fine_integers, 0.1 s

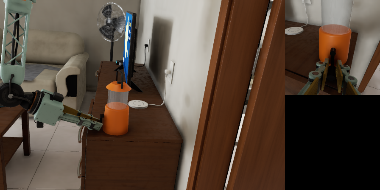R 516 644 38, 85 29 -43, 29 -96 -7, 21. Camera 575 -318 505, 12 94 -32, 99 -10 10
51643,64352,3757,-24729,-3040,-15312,2115

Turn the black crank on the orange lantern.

51419,65253,4057,-22918,-651,-13480,1647
